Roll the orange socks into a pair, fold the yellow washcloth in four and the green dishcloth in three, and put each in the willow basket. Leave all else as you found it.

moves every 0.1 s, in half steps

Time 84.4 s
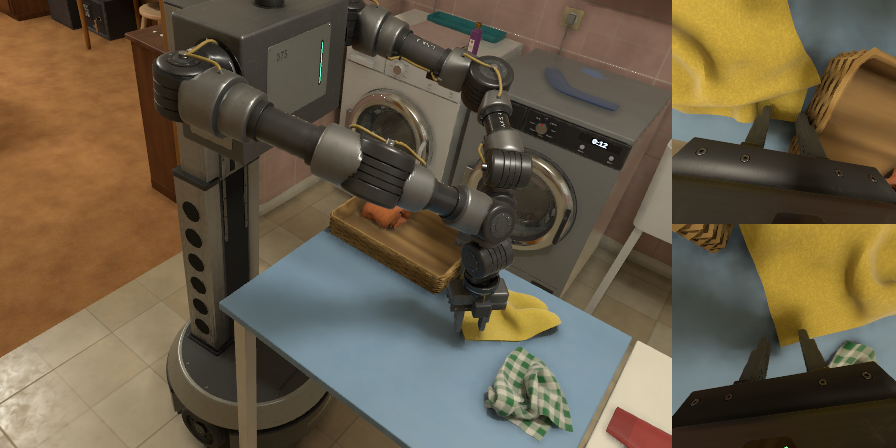C538 R588723442509599505600491503040e526625438 L597723483497600496417500556035e596627540

R498530499 L480530515
R498528499 L490530506
R502520501 L500520500
R504510500500500500492 L504510497500500500493
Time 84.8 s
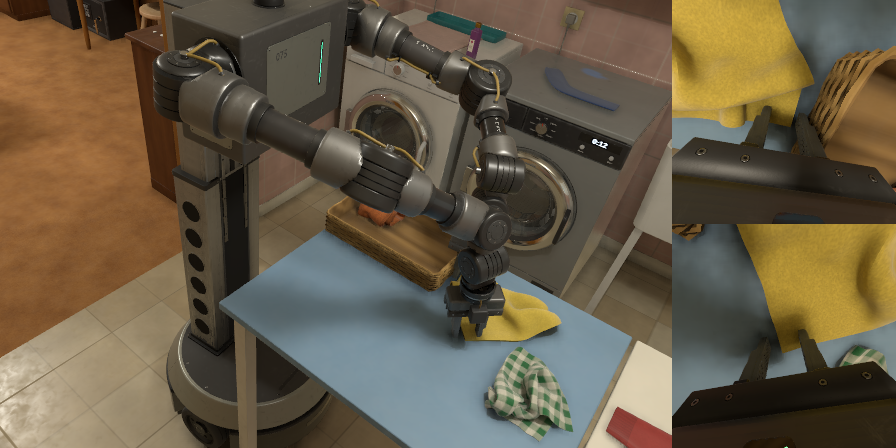C538 R588727442509599504600491503040e526628440 L595727484498600495417501556035e596630541

R509504500 L506508496
R512504499500500500484 L507508495501500503486
R512504499 L507508495
R509502500500500500490 L506508496502500501493
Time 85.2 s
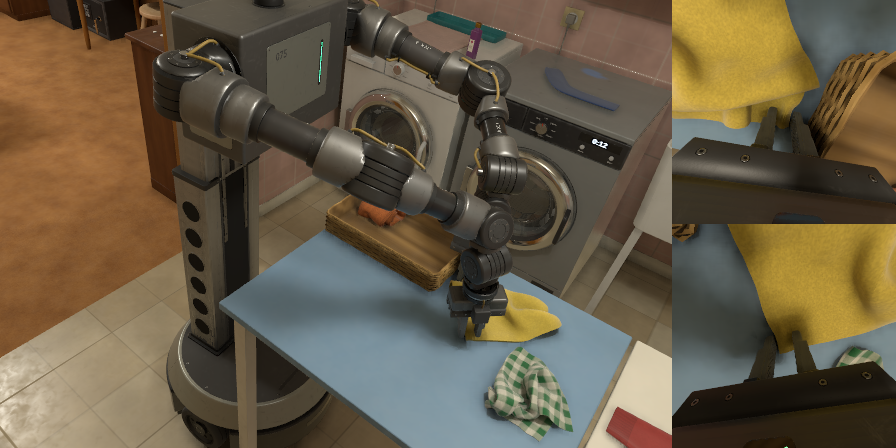C538 R590727442509599504600491503018e527630443 L596727483497600495417500556015e595630540

R509502500 L506508496
R509504500500500500494 L506506496500500500495
R512504499 L509506495
R509504500 L507506495499500502497
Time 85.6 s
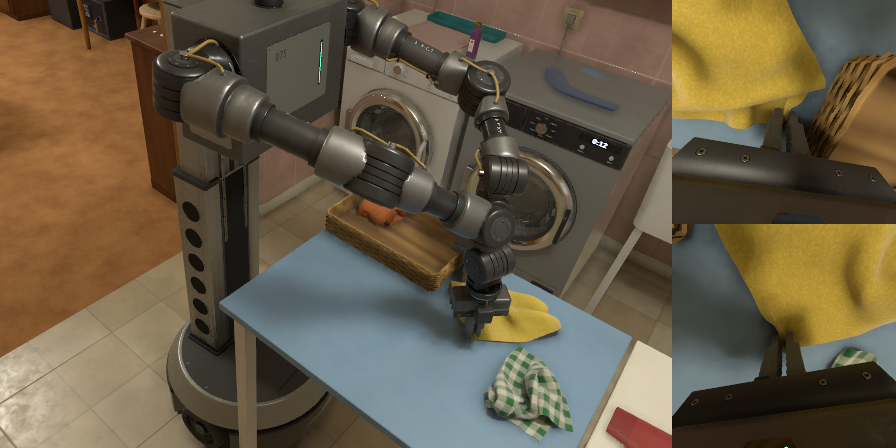C538 R592727442510599504599490503007e528631445 L597727482498600495417501556005e595630540

R507504499 L506506496
L504506497502500501504
hold
R500504500500500500495 L503506499500500500495
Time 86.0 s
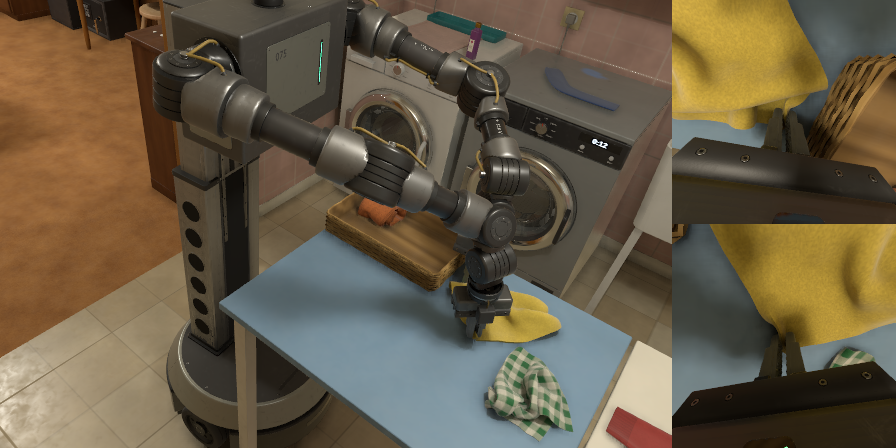C538 R592727442510599504599490503007e529631447 L598727482497600496417500556007e594630539

hold
hold
R500504500
R500498500 L503500499
R499470502 L505470498
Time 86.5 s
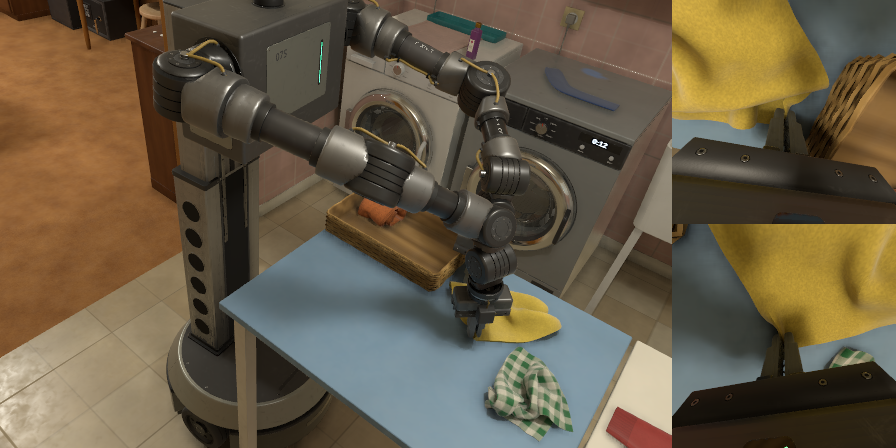C538 R592727442510599504599490503004e529631447 L598727482497600495417500556004e595630539

R499444502 L506442496
R500444500 L506444496
hold
hold
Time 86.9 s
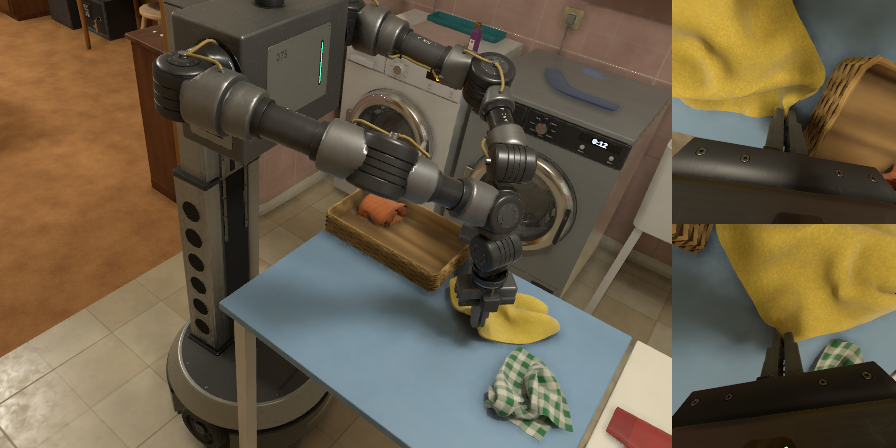C538 R592718443510599504599490503004e528624442 L599718482497600495417500556004e596625540

L501500498
R502502501
hold
hold
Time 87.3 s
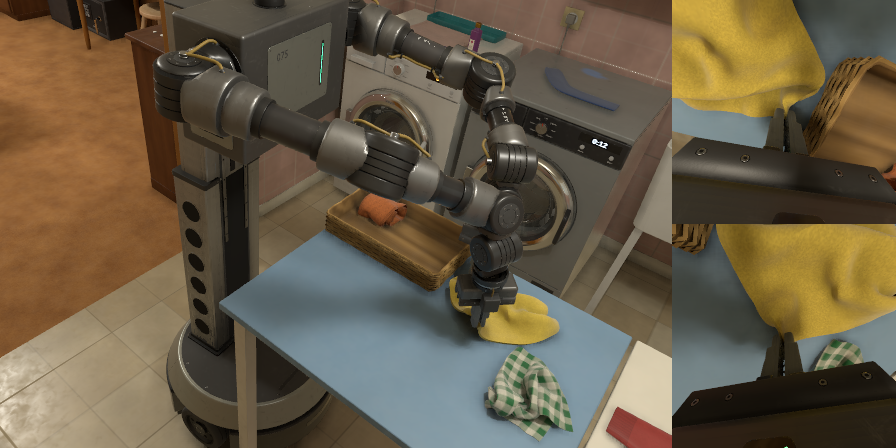C538 R592719443509599504599490503004e528624442 L599718481497600496417500556004e596625540

R499498502 L499498502
R501500503
hold
hold
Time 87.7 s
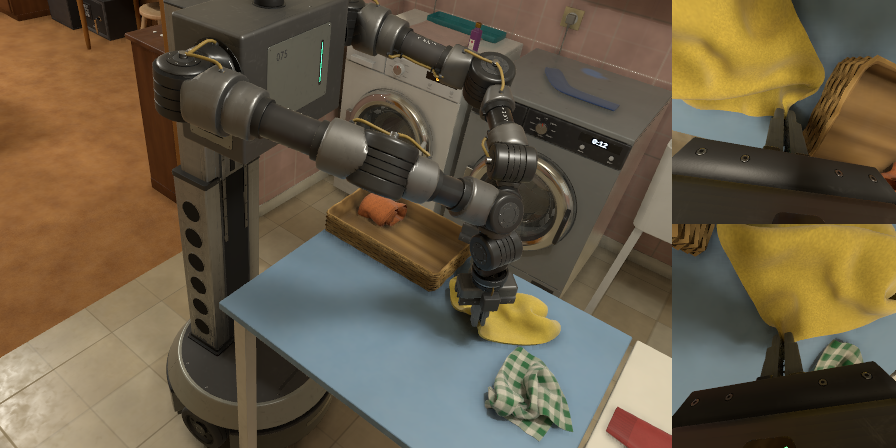C538 R592719443510599504599490503004e528624443 L599718482497600495417500556004e596625540

hold
R495464497502502501500 L496464498
R492428494502506501500 L493430497e508452506
R486402489500508500500 L492406494e507424503
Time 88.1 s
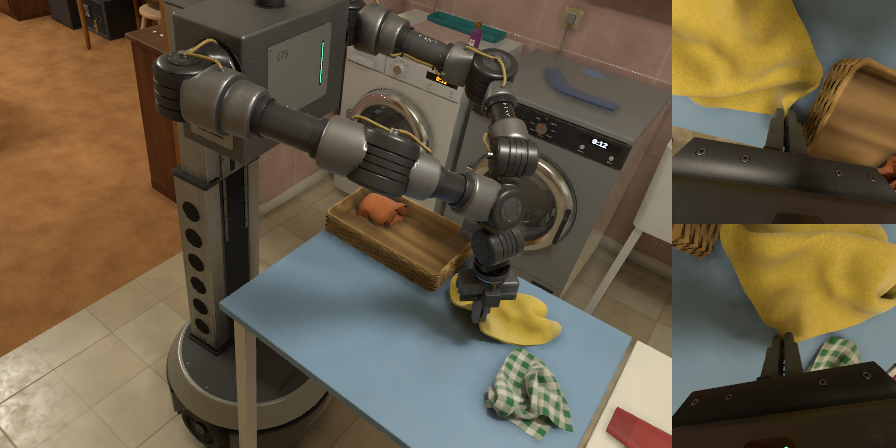C538 R592713442509599504600490502004e527619439 L599713481497600495417500556004e597621541

R478404490502508501500 L487408494499502502500e506416501
R476408486502506501500 L486410491e499414497
R475414483501508503500 L485414490e496426498
R471414482501510503500 L483416489499502502500e493434497
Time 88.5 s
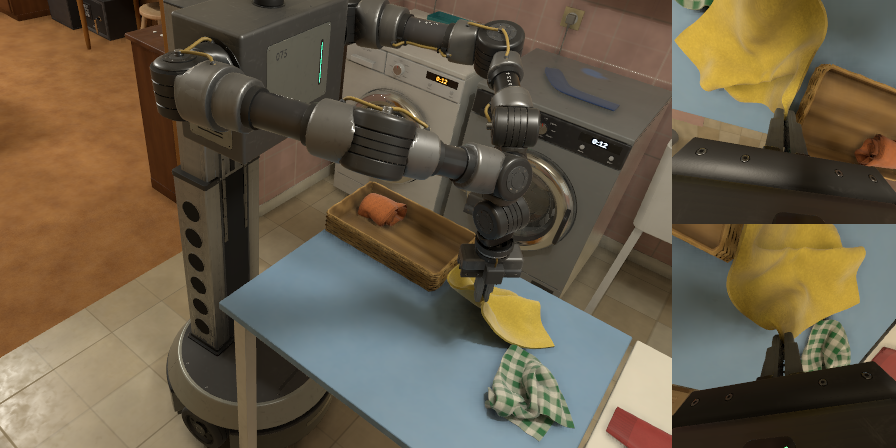C538 R588696440509599504600491497004e523606431 L596696480497600494417500556004e597606541

R466414479503514504500 L481414489498502504500e493438501
R459412475504518502500 L477412484e487430498
R452414470504518502500 L474414481498502504500e483430494
R447420468501518503500e450434456 L470420479
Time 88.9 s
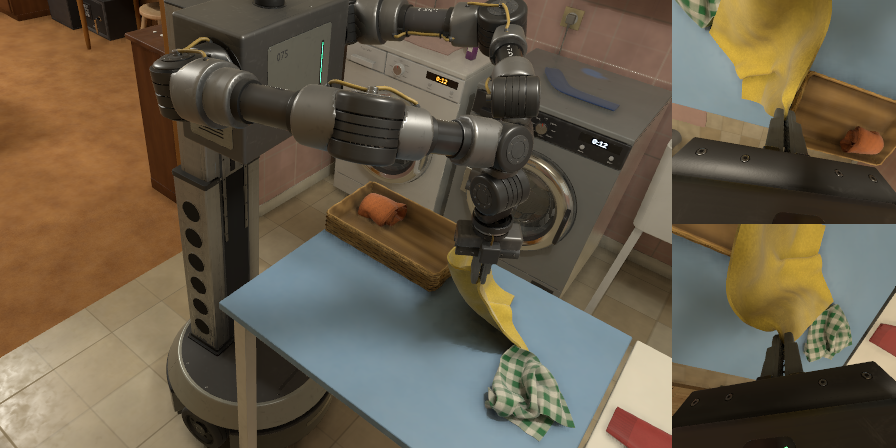C538 R581679436509599504599492487004e516595422 L592679477495600493418500557004e595593541

R441430465503518504500e449434459 L469428476496502503500
R441442465503520504500 L468442475496502503500e480454490
R438454463503522504500e440458453 L469454476496504503500e479456488
R431466460503524504500e436464453 L465468472496504503500e478468481
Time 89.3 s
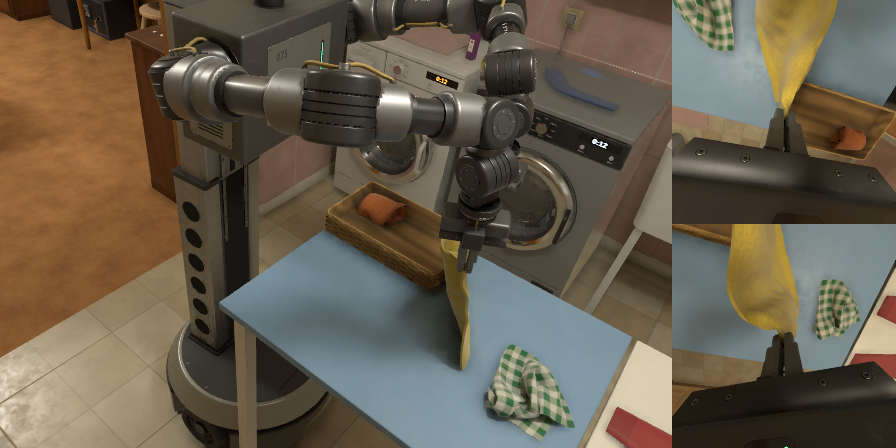C538 R570668429508600505597493475004e505585413 L586668473494599491419500559004e591584539

R421474453503526504500e428472447 L463472466496504505500
R412476448505528504500e419480443 L459476460496504505500
R408478446505528504500e413476446 L458478458496504505500
R405482447505528504500e409470454 L457482455495504502500
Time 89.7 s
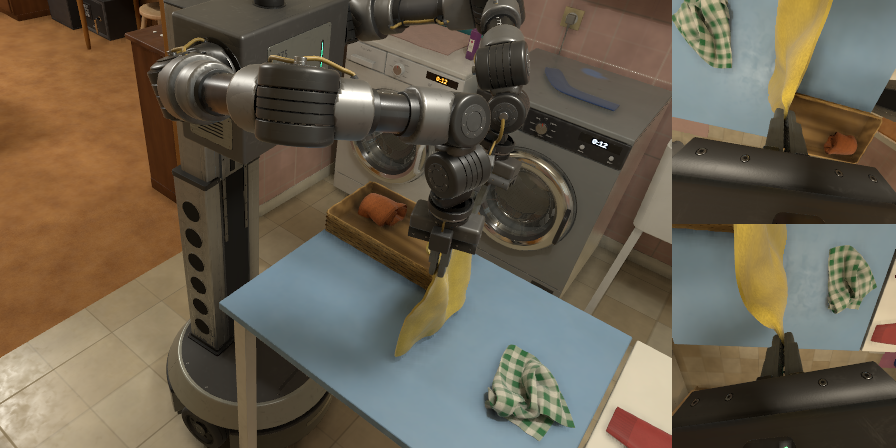C538 R554663420507600505591496458004e490580403 L579663466491599489420499561004e587581534

R406484452503528504500 L460486458495504502500
R412488462503530504500 L461488461494504504500
R421490470503528504500 L463492466496504505500
R430496484503522504500 L464496474
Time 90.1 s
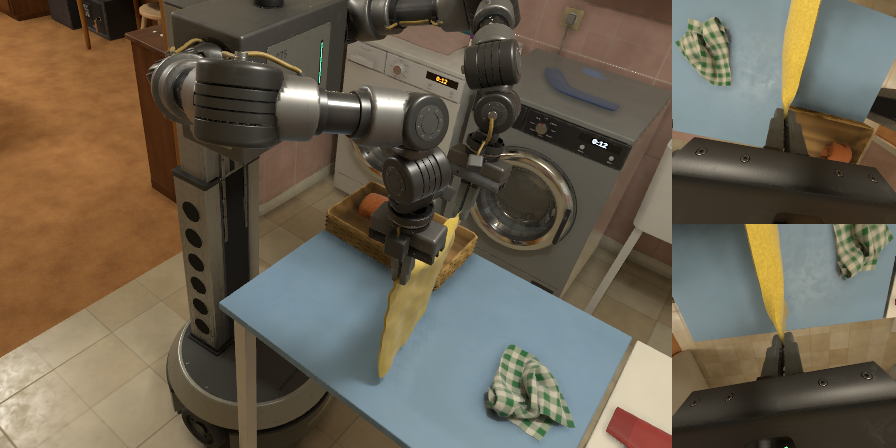C538 R537661412507600506582498442004e474577396 L572661458489598486422500562004e584581529

R435498497504514502500 L460498485499502502500
R433500514 L450498507
R426498529 L438498528
R419498547499500502500e445492489 L425500550
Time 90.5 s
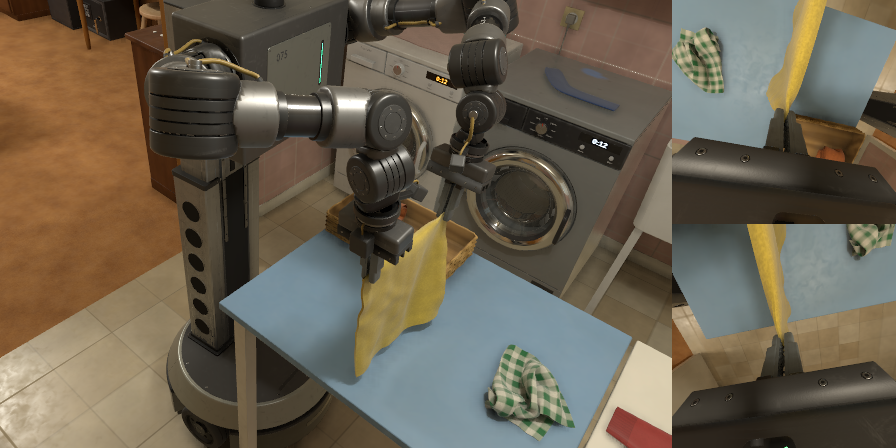C538 R524661414507600507578499437004e463578391 L563661458488598486422500563004e583581528

R417498562 L415498565
R415500574 L408500580e517492528
R422500578 L411498582e513490524
R447500554 L439500557e508492515
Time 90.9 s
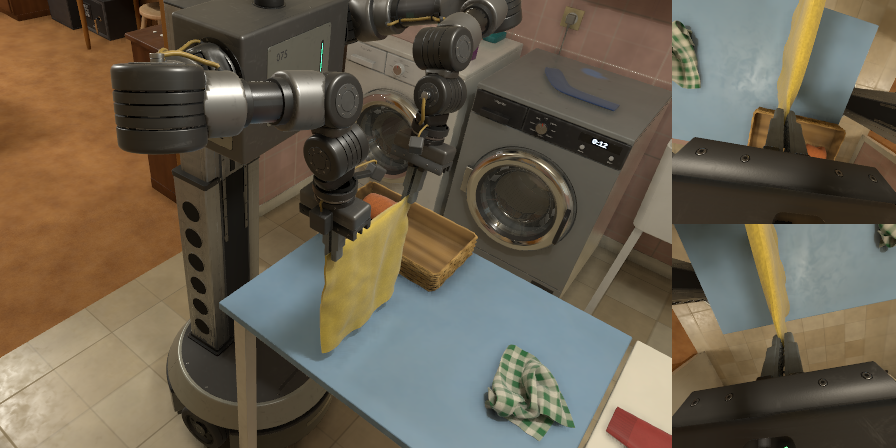C538 R509660426506600506578499438004e454577390 L546660471488598485422500563004e586580533

L472500526
R496500503
L503502499
hold
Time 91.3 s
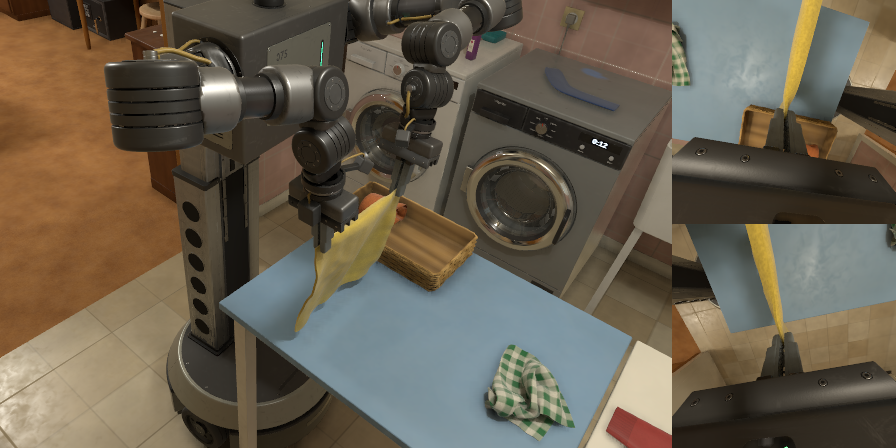C538 R506660429506600507578500438004e454576390 L543661475488598486422499563004e586580534

R499498502500502500500
hold
L498498504
hold
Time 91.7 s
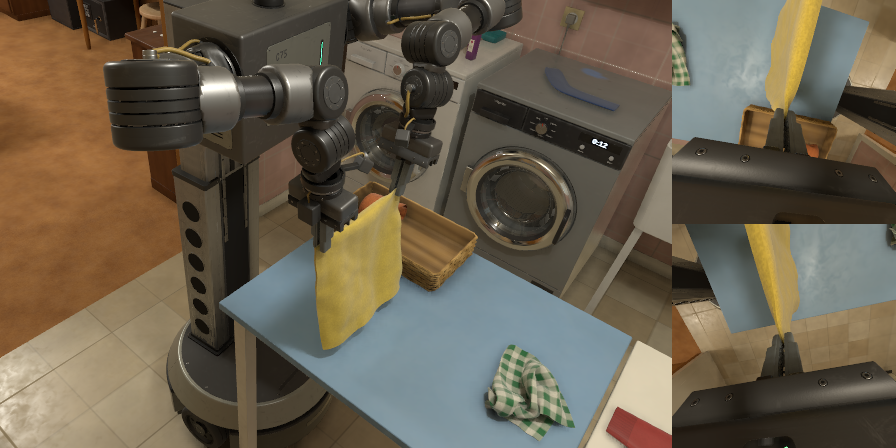C538 R506660430506600507578500437004e454576390 L543660475488598486422500563004e586580534

L499500502
hold
hold
hold
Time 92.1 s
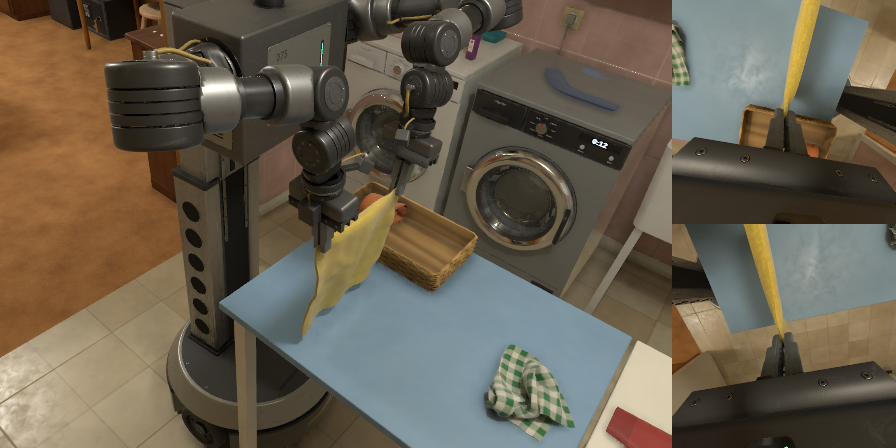C538 R506660429506600507578500437004e454576390 L543660475488598486422500563004e587580534

R500500500
hold
hold
hold
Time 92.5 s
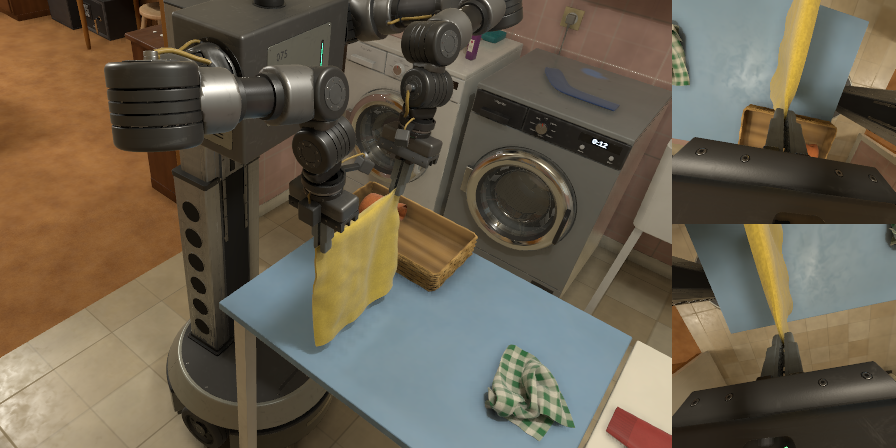C538 R506660429506600507578500437004e454576390 L543660475488598486422500563004e587580534

hold
hold
hold
hold
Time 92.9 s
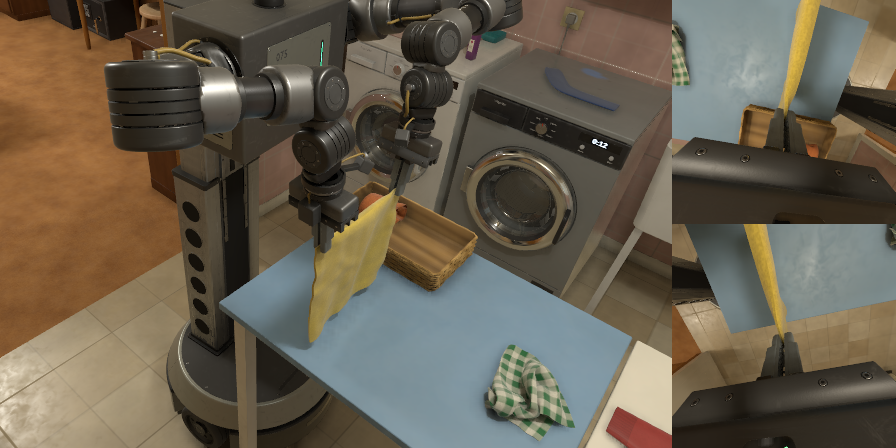C538 R506660429506600507578500437004e454576390 L543660475488598486422500563004e586580534

hold
hold
hold
hold
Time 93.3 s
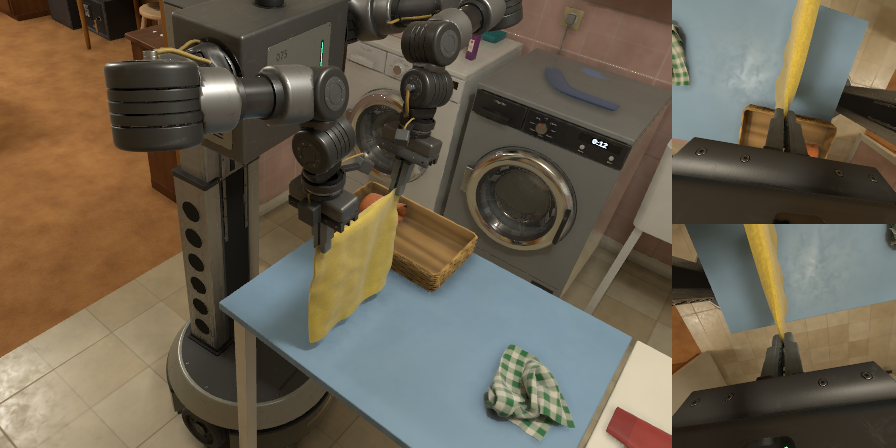C538 R506660429506600507578500437004e454576390 L543660475488598486422500563004e586580534

hold
hold
hold
hold
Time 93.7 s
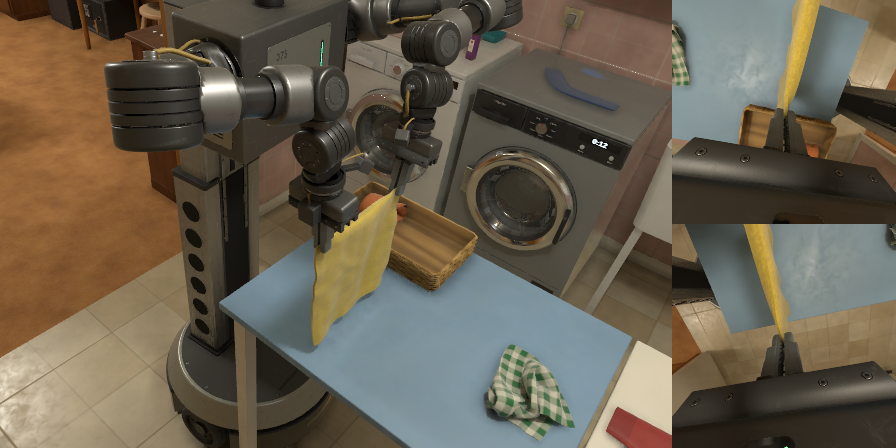C538 R506660429506600507578500437004e454576390 L543660475488598486422500563004e586580534

hold
hold
hold
hold
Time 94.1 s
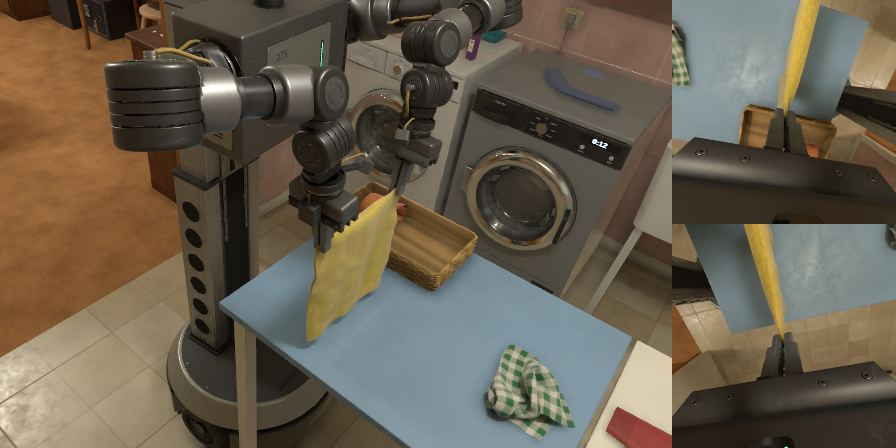C538 R506660429506600507578500437004e454576390 L543660475488598486422500563004e586580534

hold
hold
hold
hold
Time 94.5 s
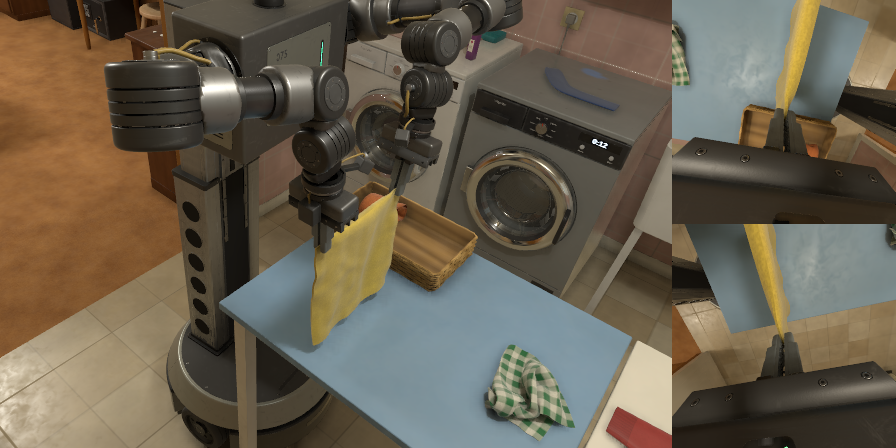C538 R506660429506600507578500437004e454576390 L543660475488598486422500563004e586580534

hold
hold
hold
hold
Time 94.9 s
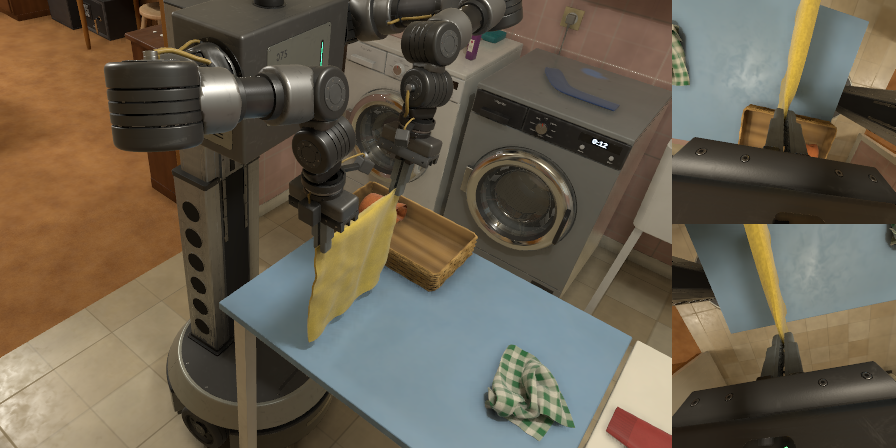C538 R506660429506600507578500437004e454576390 L543660475488598486422500563004e586580534

hold
hold
hold
hold
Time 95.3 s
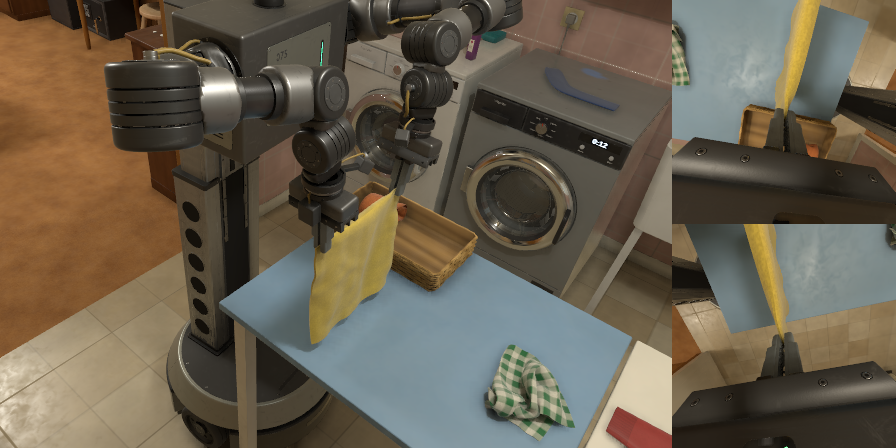C538 R506660429506600507578500437004e454576390 L543660475488598486422500563004e586580534

hold
hold
hold
hold
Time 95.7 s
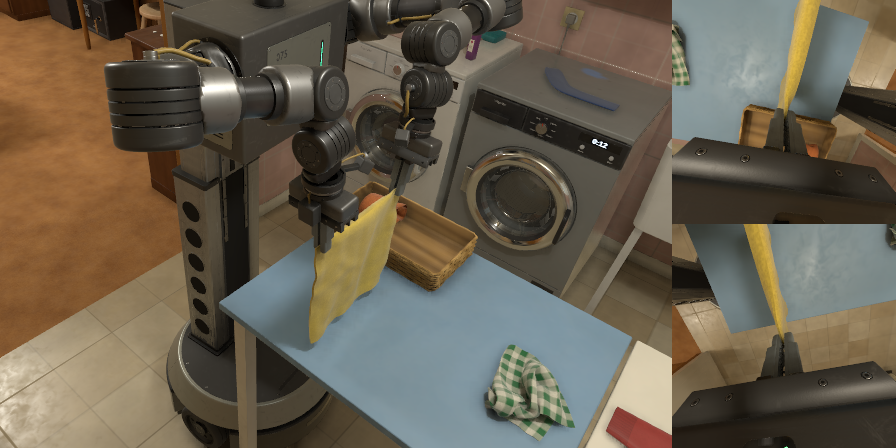C538 R506660429506600507578500437004e454576390 L543660475488598486422500563004e586580534

hold
hold
hold
hold
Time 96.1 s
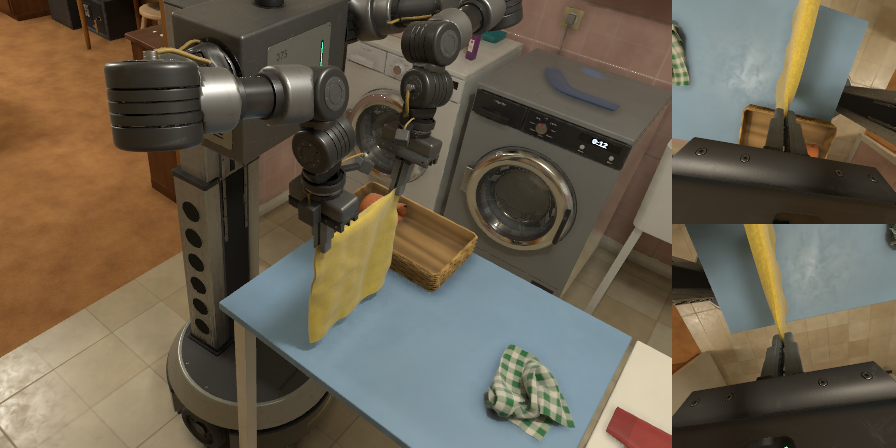C538 R506660429506600507578500437004e454576390 L543660475488598486422500563004e586580534

hold
hold
hold
hold
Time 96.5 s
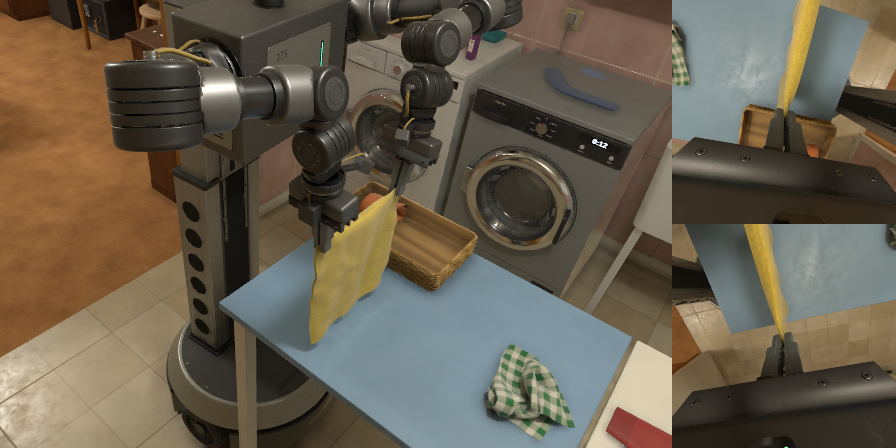C538 R506660429506600507578500437004e454576390 L543660475488598486422500563004e586580534

hold
hold
hold
hold
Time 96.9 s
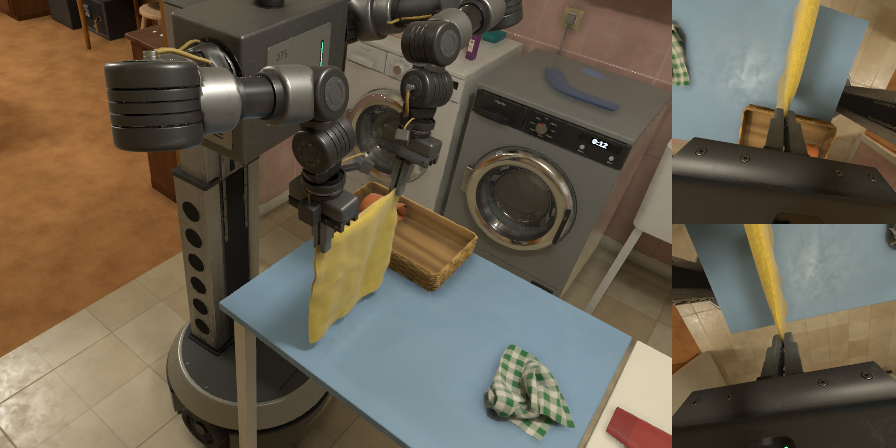C538 R506660429506600507578500437004e454576390 L543660475488598486422500563004e586580534

hold
hold
R517532488 L517532488
R533566474 L533566474501500498500
R548588461 L547588463
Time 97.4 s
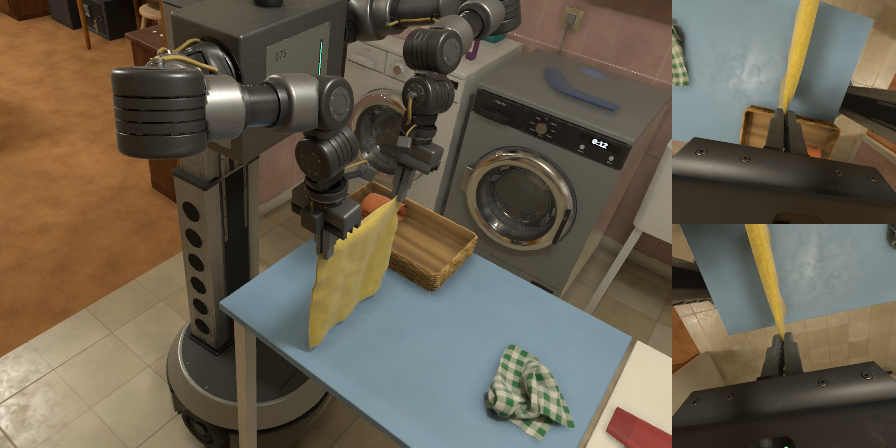C538 R508665428506600507578500437004e456580389 L545665473488598486422500563004e587584532

R555586456 L555586456
R558580453e542548496 L558578455501500498500
R558574455e541546498 L558572455
R560570454e544542501 L560570454
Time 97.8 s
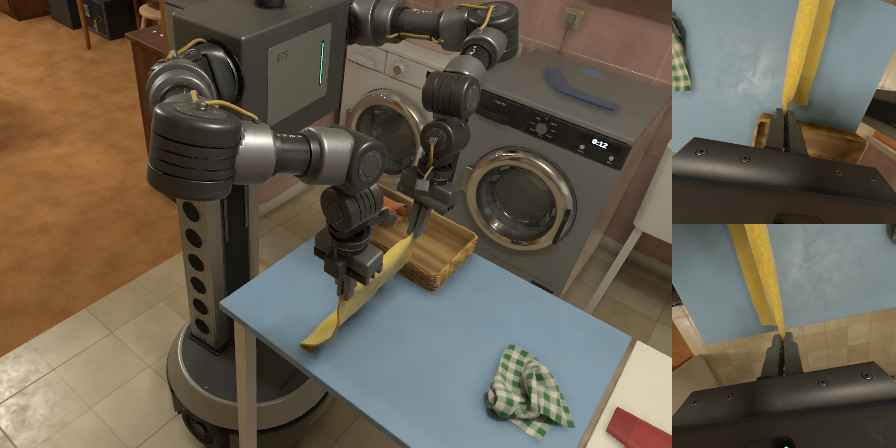C538 R519681419505600507578501437004e465590388 L555681465489599487422499563004e587595528

R562572450497500496500e547544505 L564572451496502498500
R565574449 L563574448495502496500
R564576451496500494500 L564576451495500496500
R561576452495502493500 L561574452495500493500
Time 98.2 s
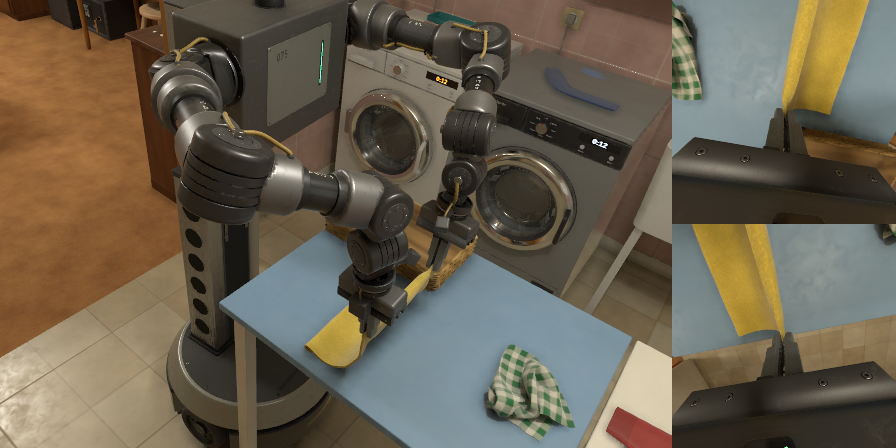C538 R530695410506600506578499437004e473598389 L567695456490598486422501563004e584605522

R556570454495502493500 L558568455495500493500
R540546468 L537546469
R520522485497500496500 L519522485
hold
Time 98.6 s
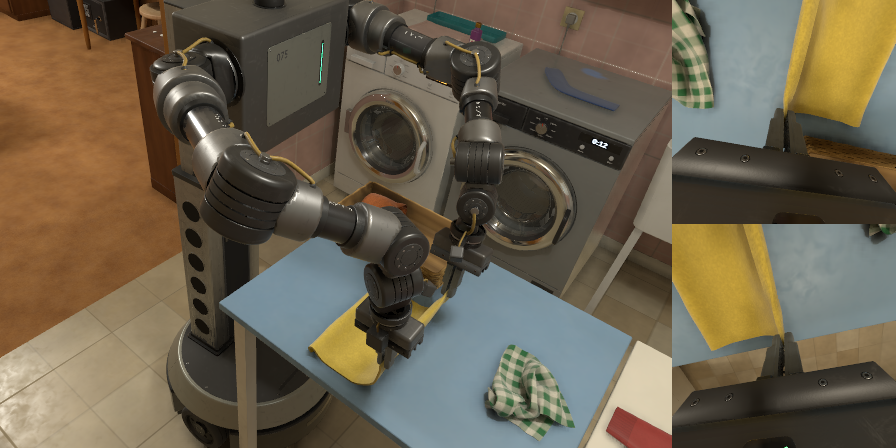C538 R538705403509599504578495437004e479605391 L575705449493598484422504563004e581612518

hold
hold
L500498500
hold
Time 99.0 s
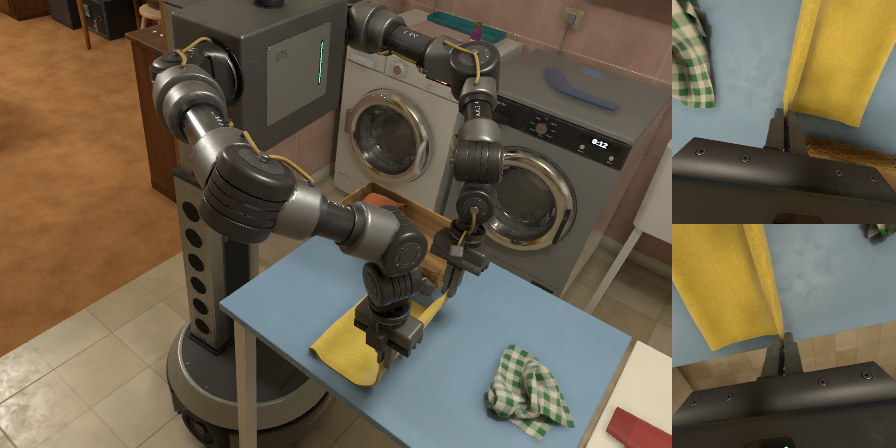C538 R538704404510599503578495437004e479605391 L575704449493598484422505563004e581612518

R503500499 L502500496
hold
R500498500
hold
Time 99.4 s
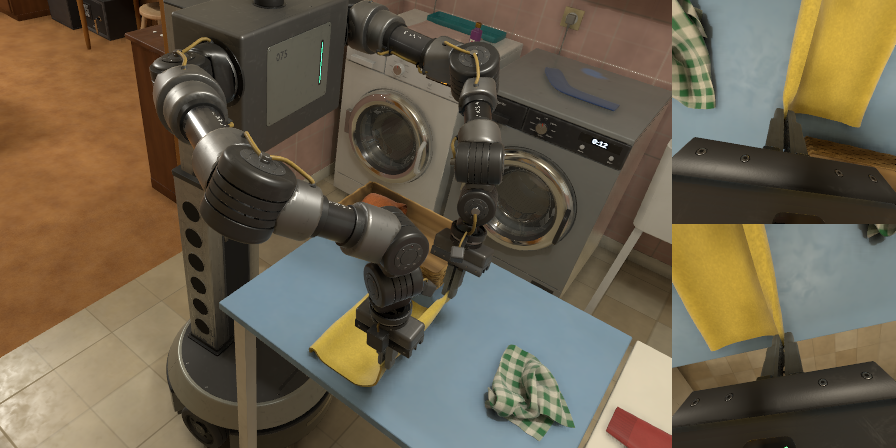C538 R538704403510599503578495437004e479605391 L575704449493598484422505563004e580612518

hold
hold
R517504488 L517504488
R532508475 L532508475
R543512466 L543512467
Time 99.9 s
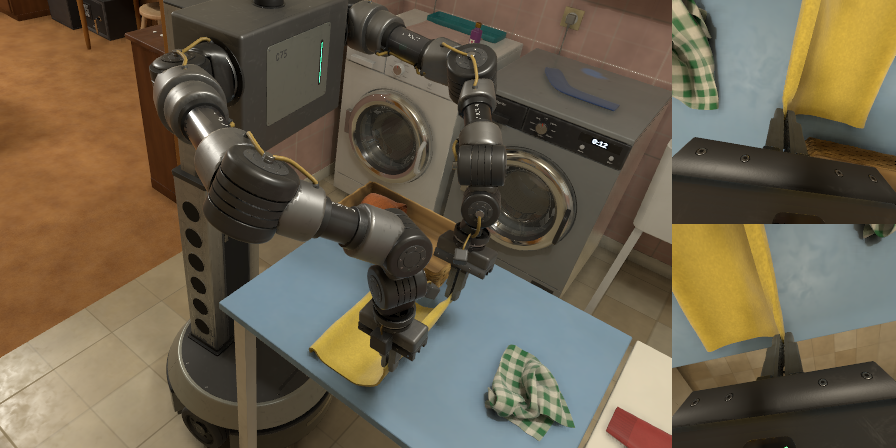C538 R541705402510599504578495437004e481606391 L577705447493598484422505563004e578613516

R545514462 L546514465
R544512464 L545514466
R540510468 L540510468
R526506479 L527504477
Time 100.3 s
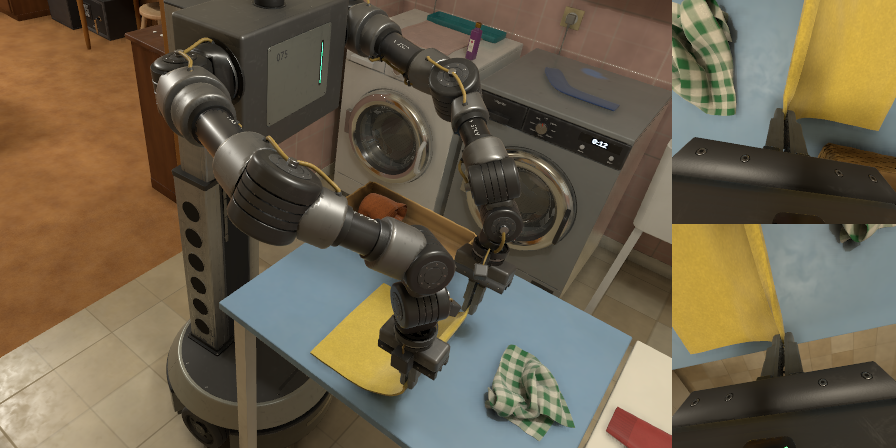C538 R549707395509599504578495437004e488609395 L585708441492598484422504563004e569619508

R513502491
hold
hold
hold
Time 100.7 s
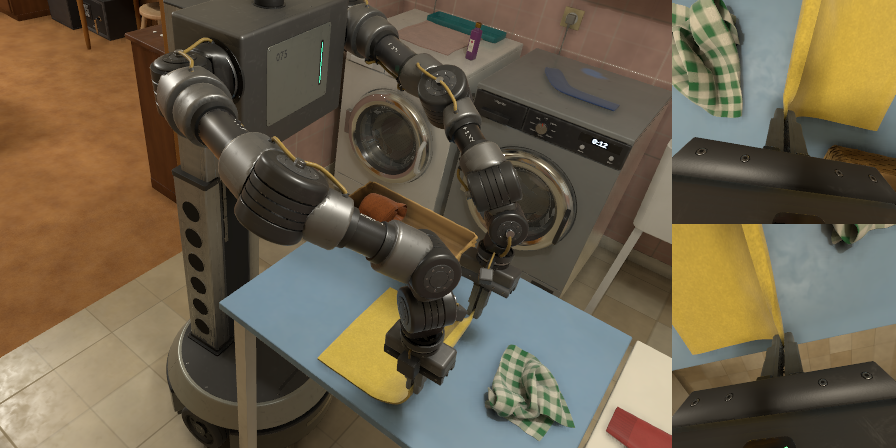C538 R551708393510599503578495437004e489610396 L587708439493598484422505563004e565621506

hold
R498500499
hold
hold
hold
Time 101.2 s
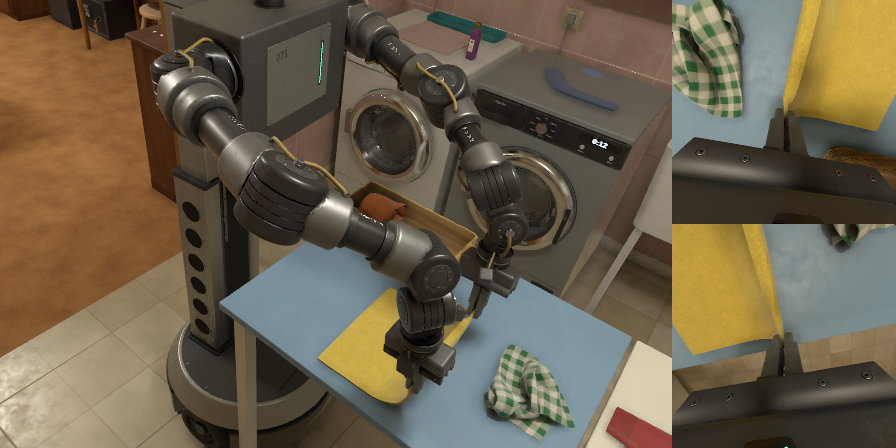C538 R550708393510599503578495437004e489610396 L587708439493598484422505563004e565621506

R472484522502500501500 L473486524501498503500
R446468543503500504500e456464476 L445470544503498504500
R425462559505498504500e442460472 L426460560503500504500
R421472566504498506500e449470477 L418470567504500506500e567464559
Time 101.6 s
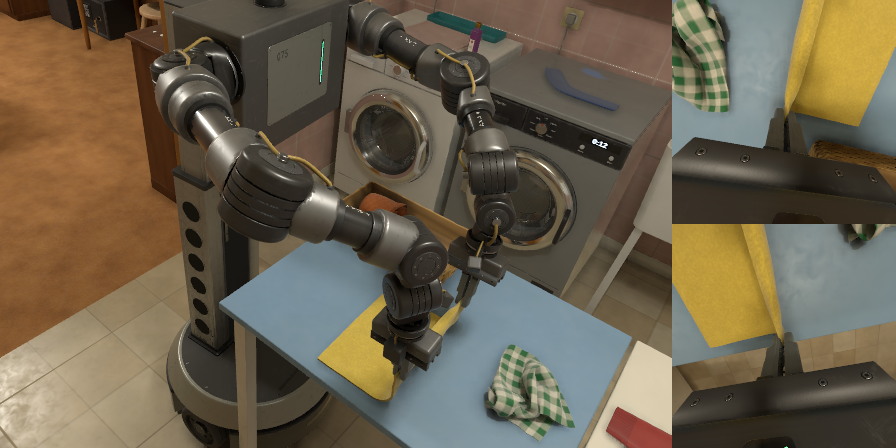C538 R543704399508600505578496438004e483605392 L579704445492598485422503562004e576615514

R415496565505498507500e451496478 L416494568505500507500
R416516564507500508500e460508483 L415516565508500511500
R419542561508500511500e471526486 L419540561508500511500
R428560556508500511500e483536489 L428558556508500511500
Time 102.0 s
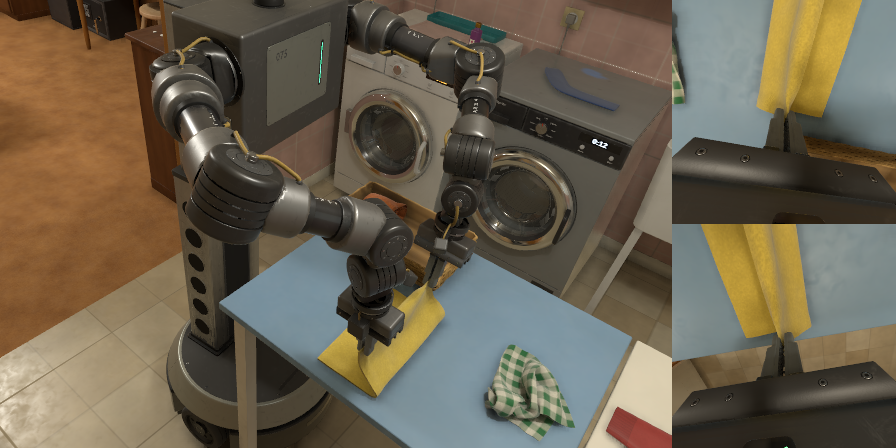C538 R527705412504600508579502438004e475605389 L564705457487598488421497562004e584614522

R439566548509500509500e489542495 L439566548506500510500
R452564539505500507500 L452562539505500507500
R461562530505500504500 L463560531505500504500
R472560522505500504526 L472558522505502504526
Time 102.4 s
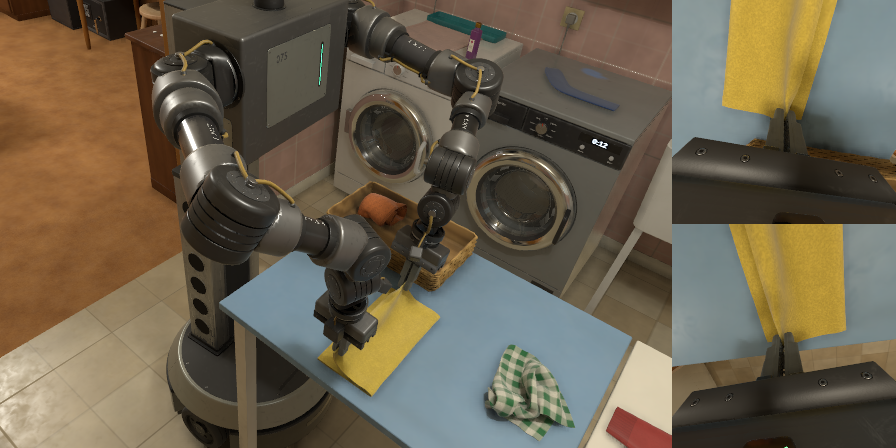C538 R518718419499599512579508439004e474613388 L554717465483598491421492561004e585624524

R480544513 L482546514
R492522507501500503500 L492522507
hold
R501500503
